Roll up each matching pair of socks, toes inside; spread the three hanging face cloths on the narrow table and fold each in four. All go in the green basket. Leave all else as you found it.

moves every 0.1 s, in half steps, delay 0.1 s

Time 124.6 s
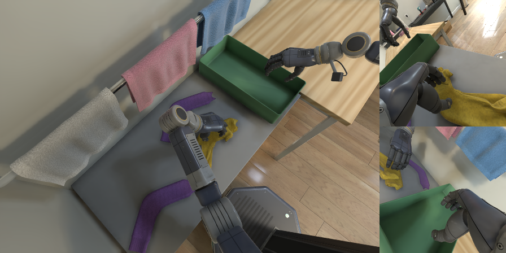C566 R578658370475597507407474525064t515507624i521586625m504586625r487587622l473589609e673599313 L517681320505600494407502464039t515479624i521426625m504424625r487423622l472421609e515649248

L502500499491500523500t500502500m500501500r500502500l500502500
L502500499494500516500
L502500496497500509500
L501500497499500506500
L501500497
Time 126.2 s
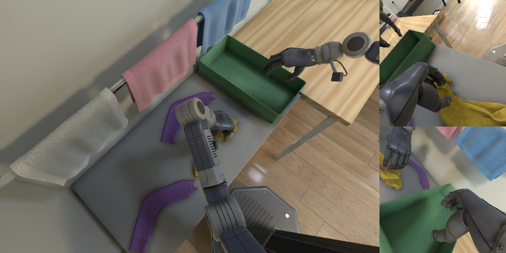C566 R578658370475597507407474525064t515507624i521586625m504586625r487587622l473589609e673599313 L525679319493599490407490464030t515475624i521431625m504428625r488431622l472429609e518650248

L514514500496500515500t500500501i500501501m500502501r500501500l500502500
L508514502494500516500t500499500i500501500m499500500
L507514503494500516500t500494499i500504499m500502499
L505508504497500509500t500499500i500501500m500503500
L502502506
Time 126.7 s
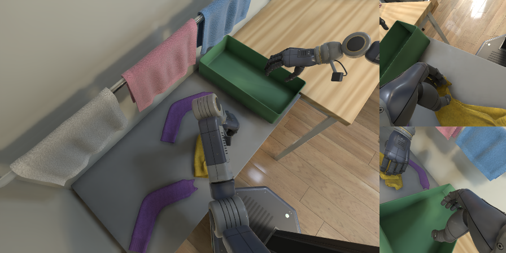C566 R578658370475597507407474525064t515507624i521586625m504586625r487587622l473589609e673599313 L526682320481597485409477465024t515471624i521434625m504431625r488432622l472430609e520649250

L498498508501500502500t500499500i500501500m500501500r500505500l500504500
L497498509t500501500i501500500m500501500r500501500l501500500
L496498512
L496498512500500500500i500499500
L495498511
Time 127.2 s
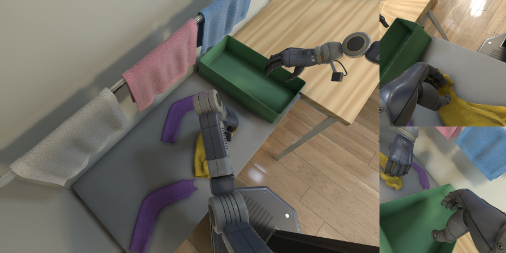C566 R578658370475597507407474525064t515507624i521586625m504586625r487587622l473589609e673599313 L525682324480597485409476465025t515473624i521433625m504433625r488433622l473431609e520646253

L496500505
hold
L499498498
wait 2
L499496498502500496500
L498494497503500491500t500501500r500499500
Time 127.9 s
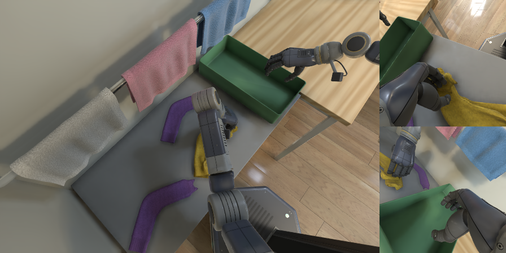C566 R578658370475597507407474525064t515507624i521586625m504586625r487587622l473589609e673599313 L525682325481597485409477465025t515473624i521433625m504433625r488433622l473430609e519645253

L498494494504500485500
L497494492508500480500t500501500i500499500m500499500r500498500l500499500
L496494491510500476500
L496496491511500473500t500502500i500498500m500498500r500498500l500498500
L499500488509500477500
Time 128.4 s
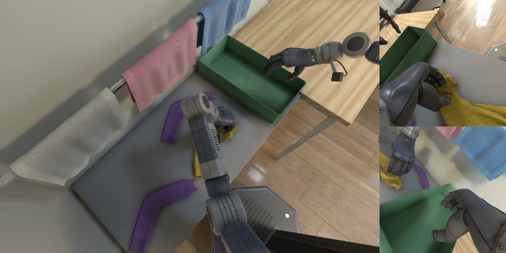C566 R578658370475597507407474525064t515507624i521586625m504586625r487587622l473589609e673599313 L525681324499600492407496464027t515474624i521432625m504432625r487431622l473430609e518648250

L503504486504500485500t500502500i500498500m500498500r500498500l500498500
L507506485503500491500
L507510485r500500499
L505512489e511504495
L502512496t500498500i500503500m500503500r500503500l500503500
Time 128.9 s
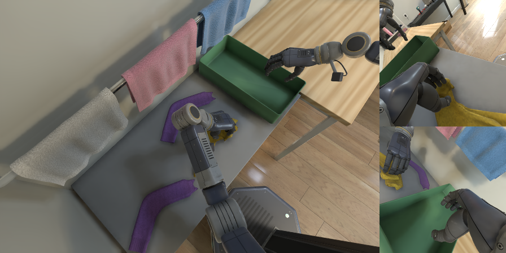C566 R578658370475597506407474525064t515507624i521586625m504586625r487587622l473589609e673599313 L526683321509599496407507464031t515476624i521430625m504430625r487430622l473428609e519651247

L503508498t500496500i500502500m500501500r500505500l500506500
L503504498t500497500i500503500m500503500r500502500l500503500
L503500498t500499500i500501500m500501500r500505500l500505500
L503498498501500497500t500495499i500503499m500503499r500504500
L503498498t500496500i500505500m500505500
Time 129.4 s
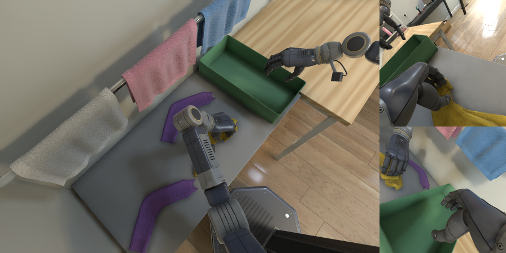C566 R578658370475597507407474525064t515507624i521586625m504586625r487587622l473589609e673599313 L527684321510599496407508464025t515473624i521433625m504433625r487435622l473433609e520651247

L503498498i500504500r500504500l500504500
L504498499t500498501i500503501m500504501
L504498499t500497500i500504500m500505500r500504500l500504500
L503498501502500499500t500496500i500505500m500505500r500503500
L502498503t500499500i500501500m500501500r500504500l500503500
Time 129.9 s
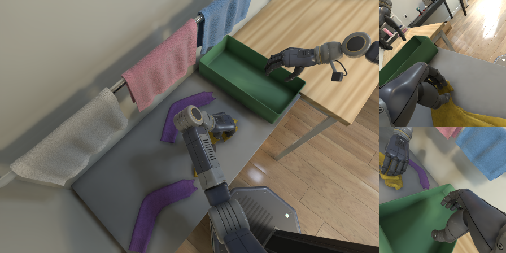C566 R578658370475597507407474525064t515507624i521586625m504586625r487587622l473589609e673599313 L528684321511599497407509464013t515468624i521439625m504440626r487440622l472439609e520651247

L498498508t500495499i500502499m500501499r500505500l500504500
L495498513t500498500i500502500m500501500r500501500l500500501
L491496516t500497499m500502499r500503500l500504500
L492496513502500499500t500496499i500503500m500502500l500503500
L495498506503500491500t500498499i500501499r500501500l500501500
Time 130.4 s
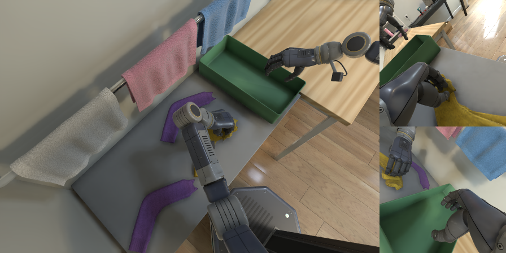C566 R578658370475597507407474525064t515507624i521586625m504586625r487587622l473589609e673599313 L527684325511599497407509464006t515463624i521443625m504442625r487445622l472443609e519648250

L497496499508500483500t500503501i500497500m500497501r500495500l500494500
L498496497510500479500t500507501i500494500m500495500r500491500
L498500497507500478500t500507501i500494501m500494500r500492500l500493500
L499498498505500482500t500507501i500494501m500494500r500493500l500493500
L502496499505500487500t500504500i500496500m500496500
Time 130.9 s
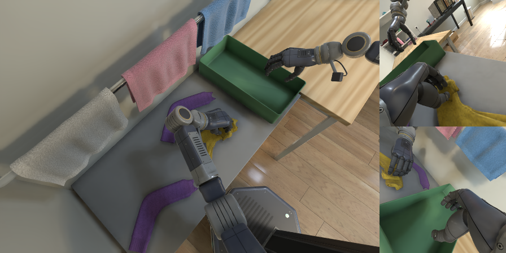C566 R578658370475597507407474525064t515507624i521586625m504586625r487587622l473589609e673599313 L527684326528596503410527465015t515468624i521438625m504438625r487438622l472437609e518648250

L503496498t500505500i500495500m500495500r500495500l500494500
L505498497t500503500i500498500m500498500r500497500l500497500
L506496498502500499500t500505500i500495500m500495500r500495500l500495500
L506496501m500497500
L506496501501500497500t500506500i500494500m500495500r500495500l500495500
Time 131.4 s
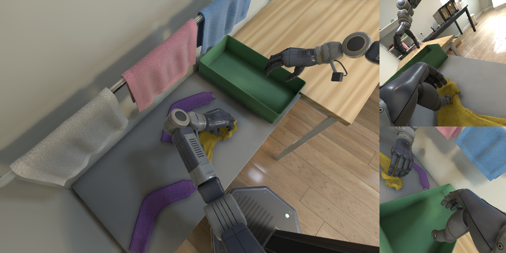C566 R578658370475597507407474525064t515507624i521586625m504586625r487587622l473589609e673599313 L528683326532594505412532466028t515474624i521432625m504431625r487431622l472429609e518648250

L506496498t500504500i500497500r500497500
L506498498500500500500t500506500i500495500m500495500r500495500l500495500
L507498500499500503500t500503500i500497500
L507498500499500506500t500505500i500495500m500495500r500495500l501495500
L507498500497500507500
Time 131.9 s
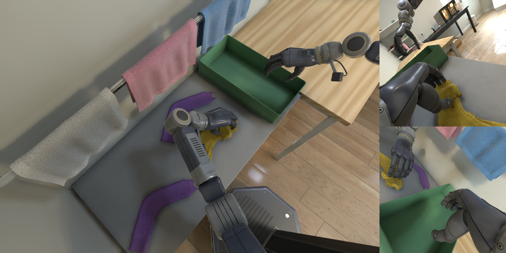C566 R578658370475597507407474525064t515507624i521586625m504586625r487587622l473589609e673599313 L530682327531595505411531466042t515482624i521425625m504424625r487424622l472422609e519648250

L507500500497500507500t500506500i500495500m500495500r500495500l500495500
L506498501498500508500t500503500i500497500m500497500r500497500l500497500
L507498500498500508500t500506500i500495500m500495500r500494500l500496500
L507498500497500507500t500503500i500497500m500497500r500497500
L507500500497500507500t500506500i500494500m500494500r500494500l500495500
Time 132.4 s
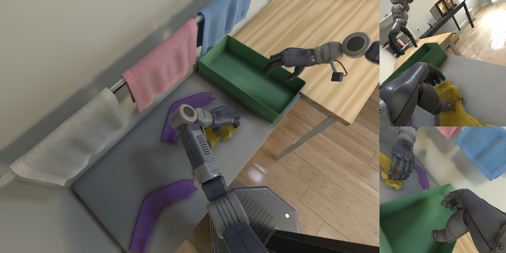C566 R578658370475597507407474525064t515507624i521586625m504586625r487587622l473589609e673599313 L531683328525597502409524465054t515488624i521419625m504418625r487418622l472416609e520648250

L507500500497500507500t500503500i500497500m500497500r500497500l500497500
L507500500497500507500t500506500i500494500m500494500r500494500l500495499
L507500500498500508500t500503500i500497500m500497500r500497500
L507500500498500508500t500506500i500494500m500494500r500495500l500495498
L509500499497500507500i500497500m500497500l500498500
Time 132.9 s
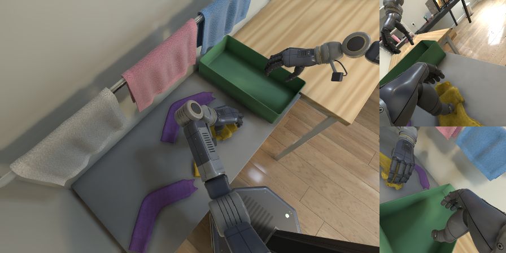C566 R578658370475597507407474525064t515507624i521586625m504586625r487587622l473589609e673599313 L533683328518598500408517465067t515494624i521412626m504412625r487411622l472410609e521648251

L508500502497500507500t500506500i500495500m500495500r500495500l500497499
L508500502498500508500
L507500500497500509500t500505500i500495500m500495500r500495500l500495498
L507502500497500509500t500504500i500496500m500496500r500496500
L510502500497500509500t500505500i500495500m500495500r500495500l500495498
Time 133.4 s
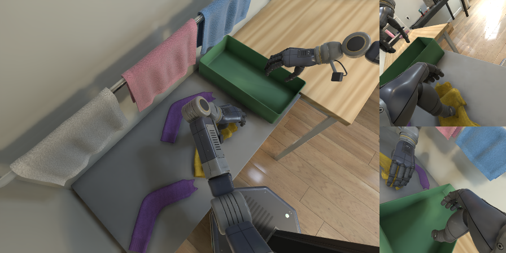C566 R578658370475597507407474525064t515507624i521586625m504586625r487587622l473589609e673599313 L535683329510599497407508464082t515502624i521405626m504405625r487404622l472404607e522647252

L508502502497500509500i500496500m500496500r500496500l500497498
L506504501496500512500t500504500i500496500m500495500r500495500l500496498
L506506498495500513500i500498500m500497500r500498500l500498499
L506508498495500513500
L504508499496500515500t501497500i500503500m500503500r500503500l500501501
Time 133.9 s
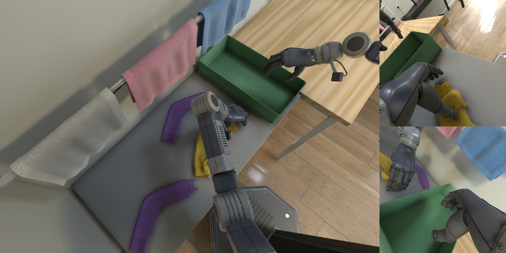C566 R578658370475597507407474525064t515507624i521586625m504586625r487587622l473589609e673599313 L536686330498600491407495464094t514508624i521399626m504399625r487399622l472400604e523646254

L501504497498500511500t501495501i500502500m500501500r500505500l500504502
Lt500498500i500502500m500503500r500502500l500502501
L497500495498500501500t500499500m500501500r500504500l500503502
L494500495t500495501i500503501m500502500
L492500496499500503500t500490502i500505501m501504501r500504500l500502501
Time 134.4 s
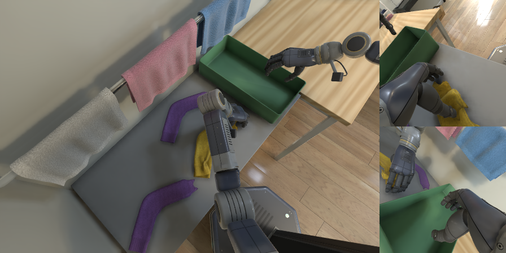C566 R578658370475597507407474525064t515507624i521586625m504586625r487587622l473589609e673599313 L536686329493599490407490464088t515504625i521402626m504400625r487404622l472404606e523645254

L494500495t500492501m500503500
L494500495t500492500i500504500m500504500
L491500494498500501500t500498500i499500500m500502500l500501500
L491500494499500503500t500496500i500502500m500503500r500502500l500502501
L494500495499500503500t500499500l500502501
